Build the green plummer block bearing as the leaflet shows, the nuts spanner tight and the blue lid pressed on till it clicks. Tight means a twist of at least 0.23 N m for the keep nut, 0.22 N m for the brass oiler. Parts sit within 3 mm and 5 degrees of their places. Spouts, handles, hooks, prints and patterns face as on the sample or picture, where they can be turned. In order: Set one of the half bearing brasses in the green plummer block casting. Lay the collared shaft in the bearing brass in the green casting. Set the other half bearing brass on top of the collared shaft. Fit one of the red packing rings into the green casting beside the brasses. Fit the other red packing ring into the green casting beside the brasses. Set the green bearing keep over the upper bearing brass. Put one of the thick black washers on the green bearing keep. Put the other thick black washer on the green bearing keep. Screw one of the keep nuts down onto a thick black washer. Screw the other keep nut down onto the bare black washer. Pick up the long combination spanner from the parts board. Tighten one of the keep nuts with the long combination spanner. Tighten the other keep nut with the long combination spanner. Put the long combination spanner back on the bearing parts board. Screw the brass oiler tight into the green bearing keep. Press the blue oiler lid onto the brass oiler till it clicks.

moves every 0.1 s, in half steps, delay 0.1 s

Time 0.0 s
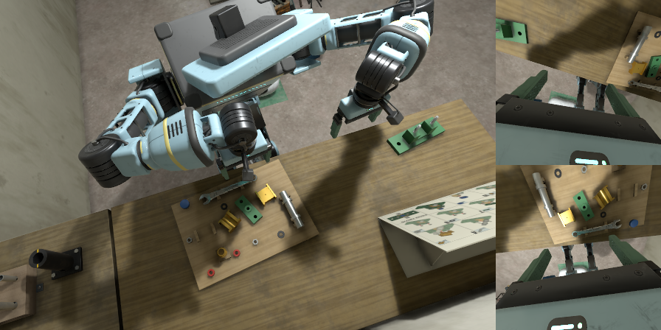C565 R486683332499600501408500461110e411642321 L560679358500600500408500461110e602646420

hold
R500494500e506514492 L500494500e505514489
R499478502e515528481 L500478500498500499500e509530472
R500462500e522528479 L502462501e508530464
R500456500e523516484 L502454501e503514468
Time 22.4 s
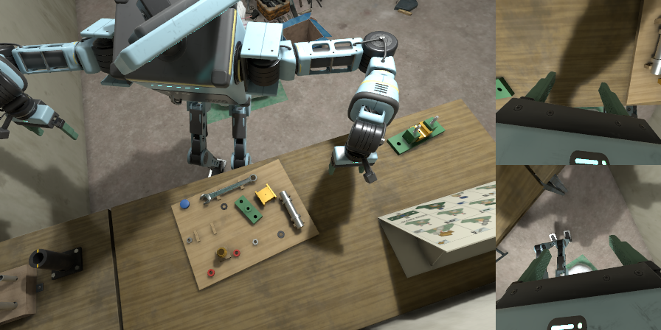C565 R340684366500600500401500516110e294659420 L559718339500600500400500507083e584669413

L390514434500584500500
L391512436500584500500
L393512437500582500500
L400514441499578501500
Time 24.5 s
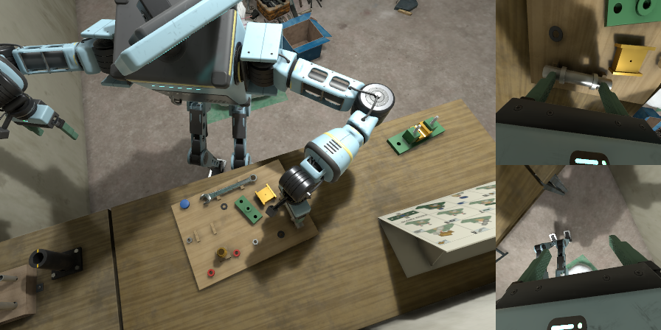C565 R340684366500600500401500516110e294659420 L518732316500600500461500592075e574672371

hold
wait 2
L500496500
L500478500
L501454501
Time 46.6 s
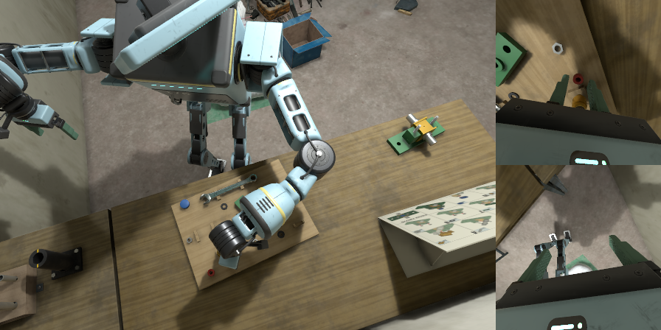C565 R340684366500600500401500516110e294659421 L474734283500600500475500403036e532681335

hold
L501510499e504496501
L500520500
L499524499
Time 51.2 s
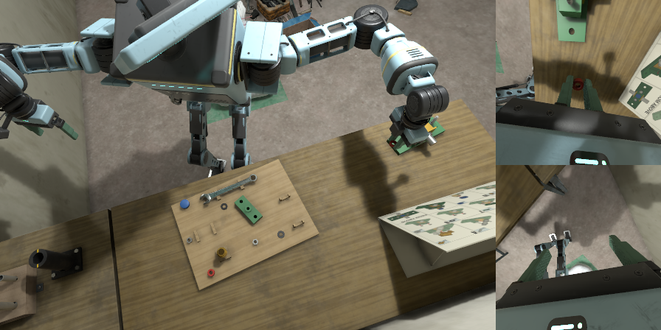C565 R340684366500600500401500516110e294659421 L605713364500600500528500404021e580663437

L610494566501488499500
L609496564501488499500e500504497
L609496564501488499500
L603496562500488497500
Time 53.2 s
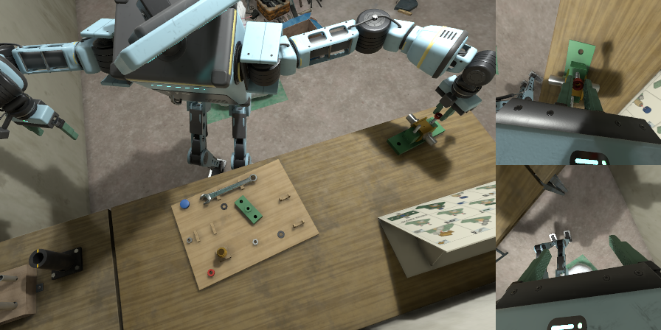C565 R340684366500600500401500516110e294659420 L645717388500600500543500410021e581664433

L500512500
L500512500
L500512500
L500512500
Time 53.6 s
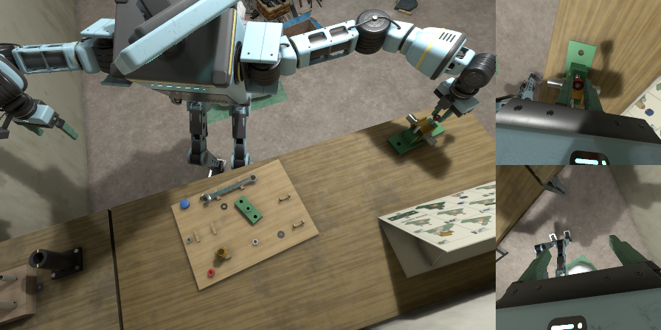C565 R340684366500600500401500516110e294659420 L645719388500600500543500410021e581665433

L500510500
L500510500
L500512500
L500512500
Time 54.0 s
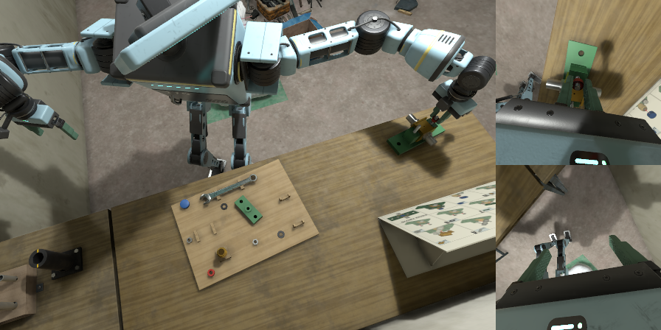C565 R340684366500600500401500516110e294659420 L645722388500600500543500410021e581665433

L500512500
L500512500
L500512500
L500510500
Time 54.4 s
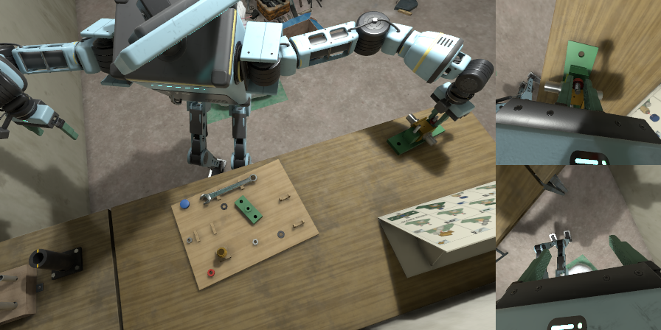C565 R340684366500600500401500516110e294659420 L645724388500600500543500410021e581666433

L500510500
L500512500
L500512500
L500508500
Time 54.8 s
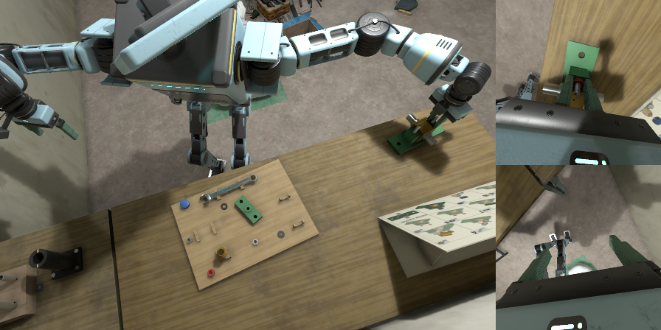C565 R340684366500600500401500516110e294659420 L645727388500600500543500410021e581667433

hold
hold
L500502500
hold
hold
hold
L500500500
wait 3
L500500500500500500510
L500500500500500500506
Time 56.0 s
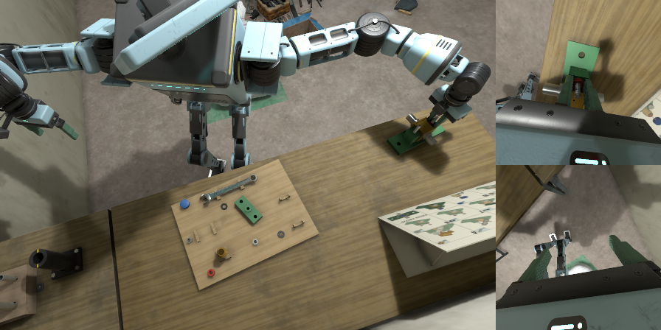C565 R340684366500600500401500516110e294659420 L645727388500600500543500410021e581667433

hold
hold
L500496500
L500482500
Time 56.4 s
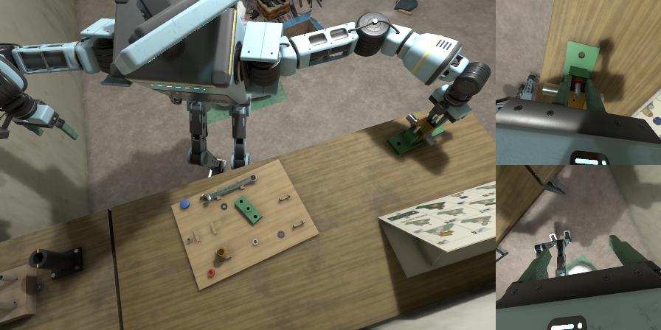C565 R340684366500600500401500516110e294659420 L645727388500600500543500409027e581667433

L499460499500500500509
L491428495500502500500
L474414485500506500500
L438442464500516500500
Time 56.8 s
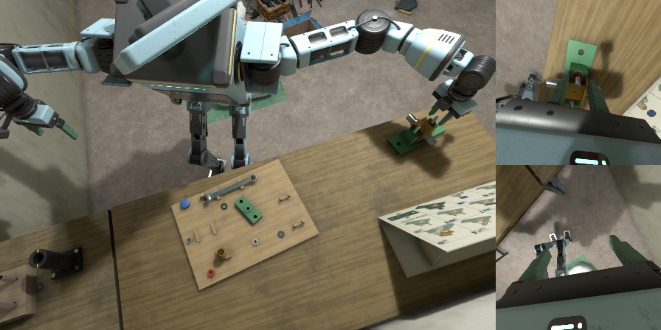C565 R340684366500600500401500516110e294659420 L644718387500600500542500409036e581664433

L407480442500524500500
L396500434500528500500
L390506431500528500500e497506513
L390508431501528501500e501510499
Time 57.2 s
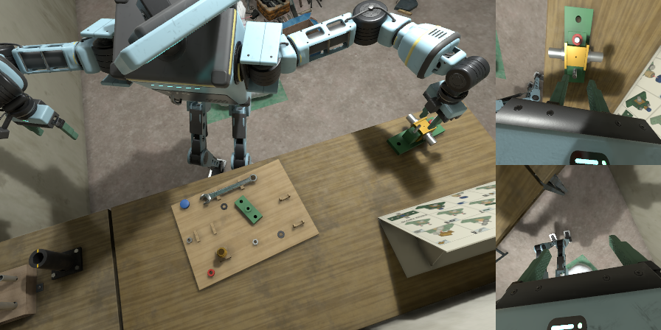C565 R340684366500600500401500516110e294659420 L627710377501600500527499404036e579661439

L390510431501528501500e506508484
L390510431499530501500
L391508433499528501500
L391508433500528500500
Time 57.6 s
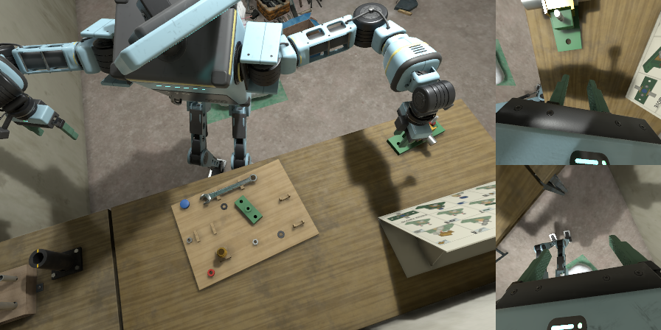C565 R340684366500600500401500516110e294659420 L603712362501600500506500400036e580662437

L394508433501528501500e515510444
L394508433500528503500e515514435
L394508433499528501500e511508427
L391508433499528501500e509510420
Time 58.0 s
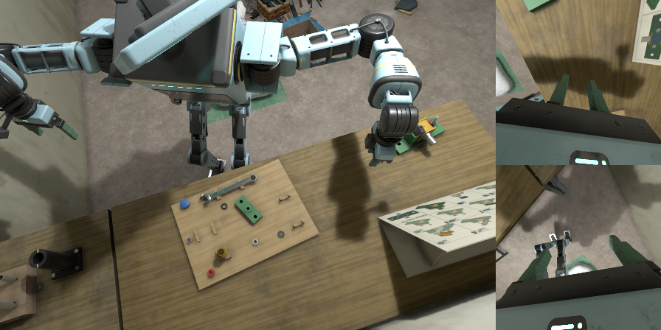C565 R340684366500600500401500516110e294659421 L579714347500600500485500401036e583664425

L393506434500528500500e506518409
L396506434500528500500
L394508433500528500500
L396508434499528501500
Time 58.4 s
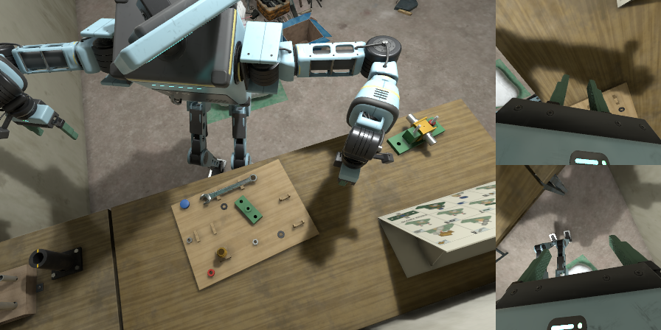C565 R340684366500600500401500516110e294659421 L556715333501600500464500407036e584666405

L396506434499528501500
L394506433500528500500
L394508433500528500500
L394508433500528500500
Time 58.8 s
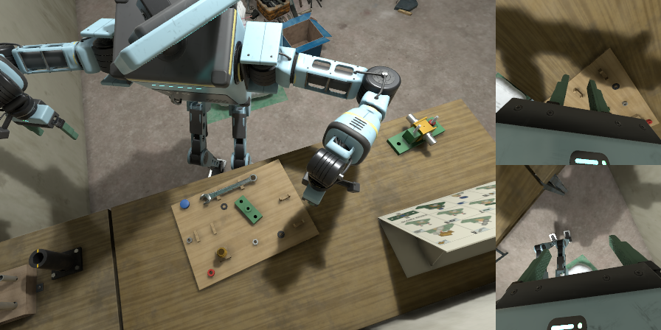C565 R340684366500600500401500516110e294659420 L532717318500600500445500416036e578670380

L394506433500528500500e436514398
L394506433499528501500e429510405
L394506433499528501500e422504410
L394508433500528500500
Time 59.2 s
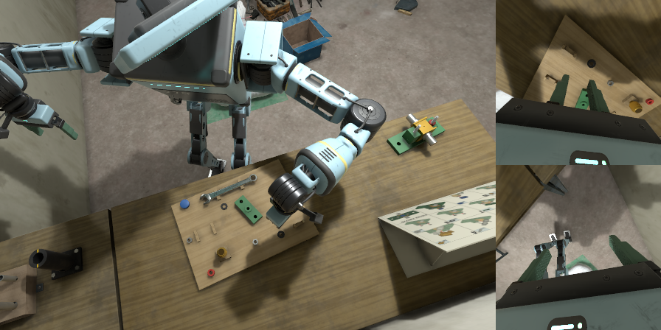C565 R340684366500600500401500516110e294659421 L508718304500600500428500430036e564674357

L393506431500528500500
L394506433499528501500
L394506433499528501500
L393506431499528501500
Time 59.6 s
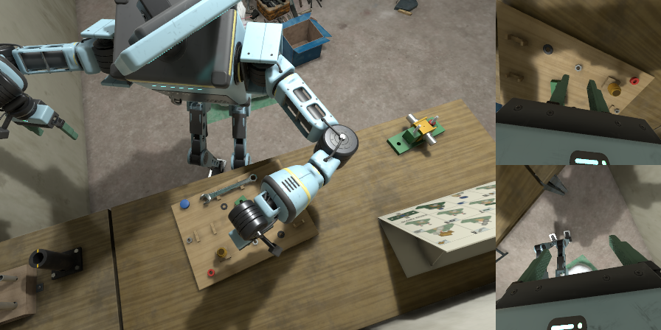C565 R340684366500600500401500516110e294659420 L485720289500600501415501447036e543675340

L394508433499526501500
L400512435497526500500e378490466
L412520443499524499500e383488479
L441538461499516501500e414508488
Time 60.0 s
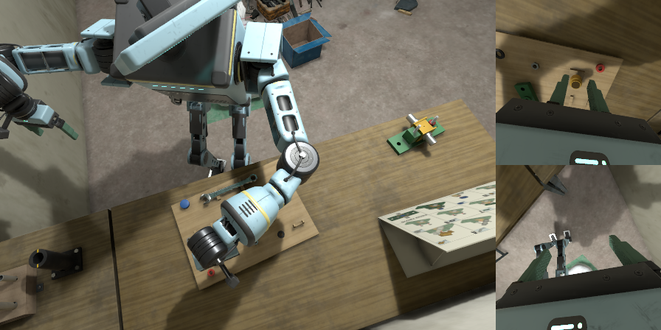C565 R340684366500600500401500516110e294659420 L462722275500600500406500466036e516674329

L469554478499508501500e453526499
L491556489e483526501
L500546497
L503524500
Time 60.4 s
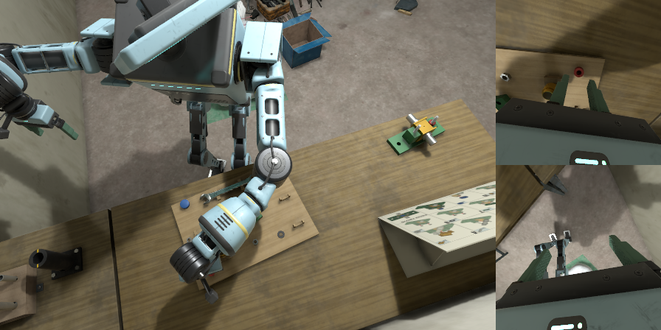C565 R340685366500600500401500516110e294659421 L453731269500600500404500473036e503677328

hold
hold
L500500500
hold
L500504500
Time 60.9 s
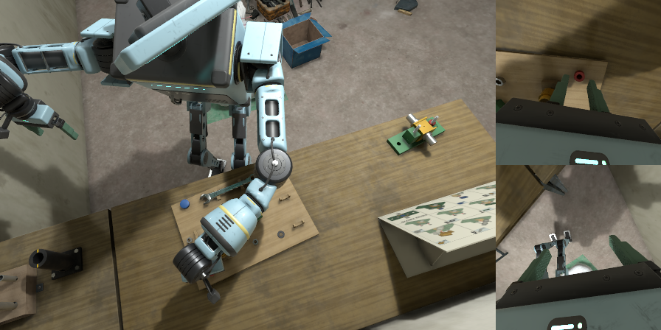C565 R340684366500600500401500516110e294659420 L453734269500600500404500473036e504679328

L499512499
L497520500
L497524500
L500524500
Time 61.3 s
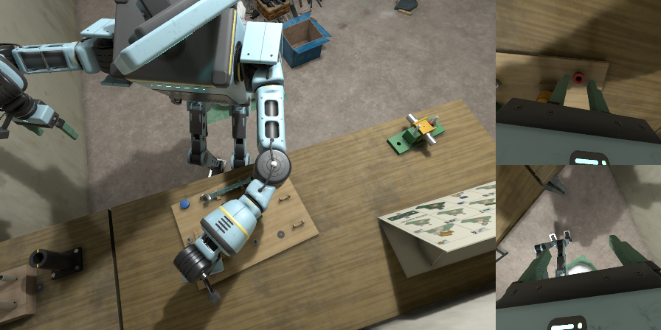C565 R340684366500600500401500516110e294659420 L453738269500600500404500473036e503680329

hold
hold
hold
L500500500
L500500500500500500480
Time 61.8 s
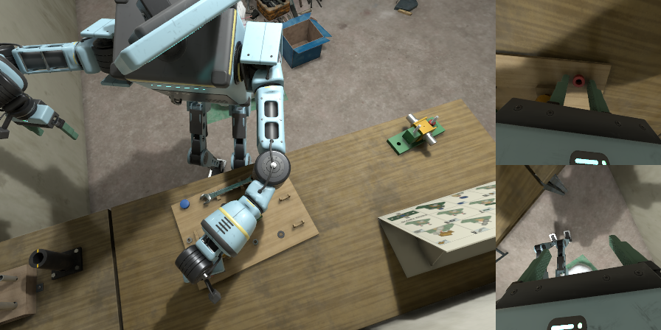C565 R340684366500600500401500516110e294659420 L453740269500600500404500473036e503682329

hold
hold
hold
hold
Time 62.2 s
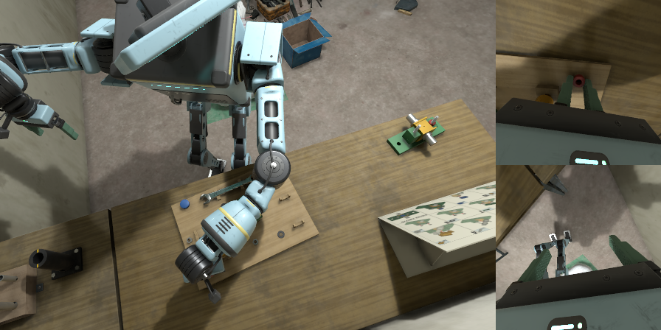C565 R340684366500600500401500516110e294659420 L453740269500600500404500473021e503682329

L500500500500500500494
L500496500
L500480500
L500456500
L503424503
L513406509500496500500
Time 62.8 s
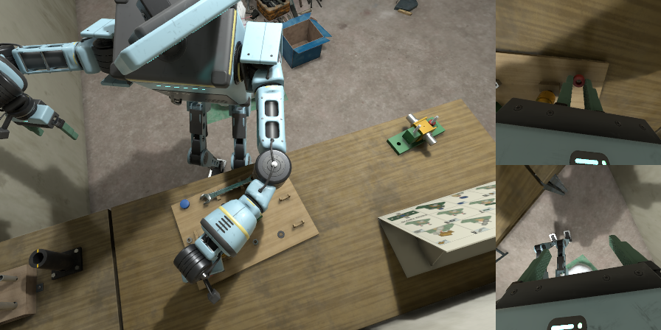C565 R340684366500600500401500516110e294659420 L453735269500600500404500473021e503680329

L546426530500486500500e567468503
L581458550501478499500e611482516
L602480563501472501500
L606492567501470501500
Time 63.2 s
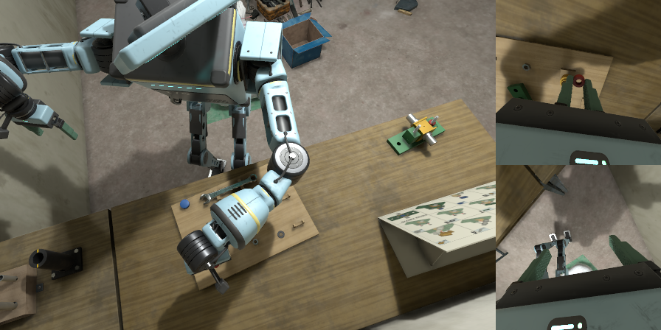C565 R339685366500600500401500516110e294659421 L462720275500600499407500464021e517673330

L606496570501470499500
L606496570501470499500
L605498569503468500500
L607498569501468501500
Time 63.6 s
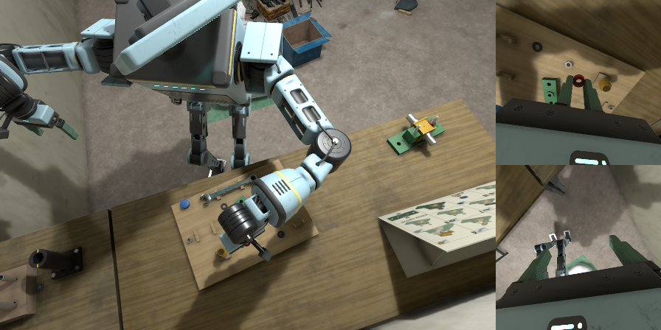C565 R340684366500600500401500516110e294659420 L485718289500600499417500444021e544675340

L606498567501470501500e594492581
L606496570501470499500e586486587
L606496570501470499500e579488597
L605496569501470501500
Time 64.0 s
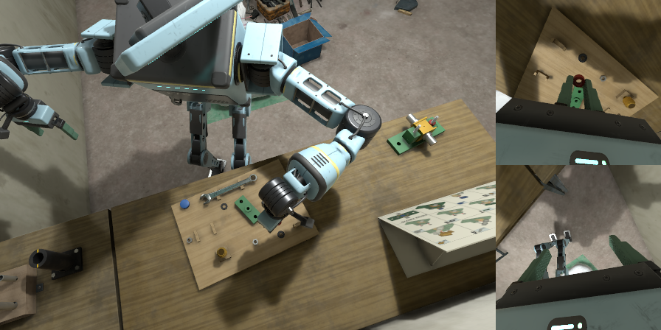C565 R340685366500600500401500516110e294660420 L508717304500600499432499426021e564674358

L606498567501468501500
L603498568501470499500
L603496568501470499500
L604494566500470500500
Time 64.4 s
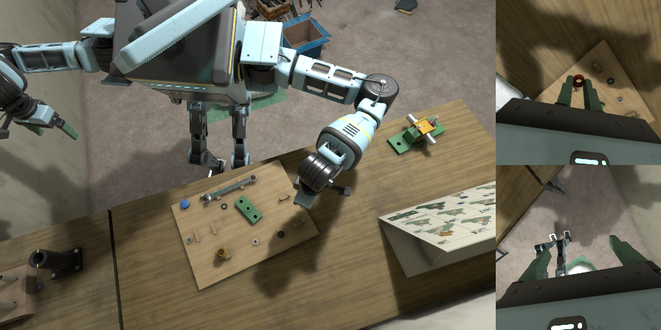C565 R340684366500600500401500516110e294659421 L531716319500600499451499413021e578670381

L606494567500470500500e525484613
L606496567500468500500
L603496568503470500500
L603494568501470499500
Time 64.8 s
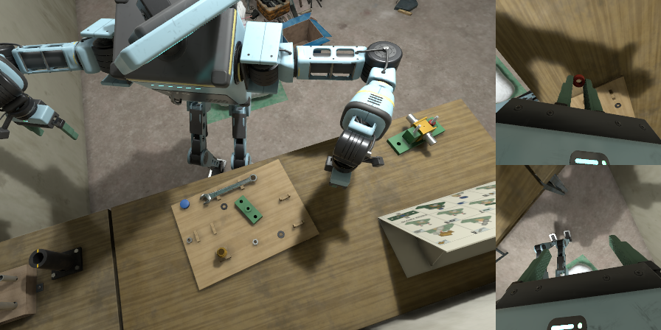C565 R340685366500600500401500516110e294659421 L555715334500600499473499404021e584666406

L603494565500470500500
L606496567500470500500e488488583
L604496566500470500500e486494573
L604496566500470500500e485496562
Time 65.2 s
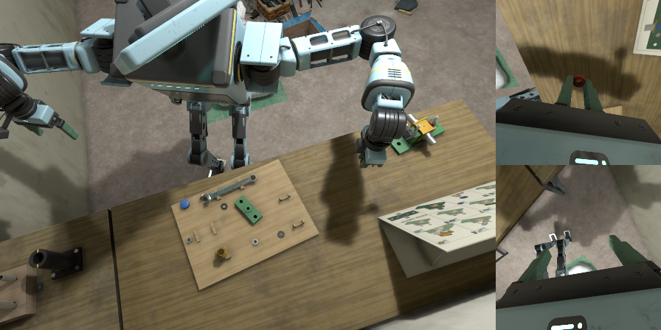C565 R340684366500600500401500516110e294659421 L578714348500600500495500400021e582663427

L604494566501470499500e486498552
L604494566501470499500
L603496565500470500500
L604496566500470500500
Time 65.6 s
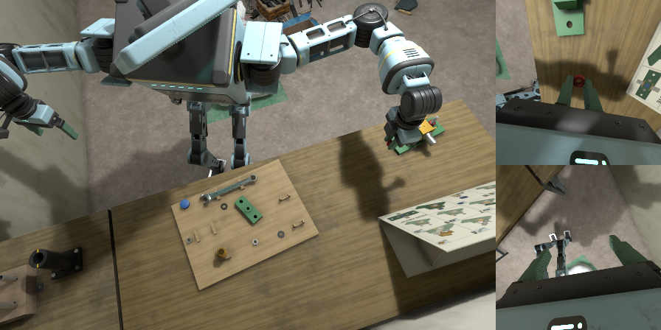C565 R340684366500600500401500516110e294659421 L601713363500600500518500402021e579662438

L600496565501470499500
L588498557501474499500e498504506
L562510539500482497500
L532522518500490500500
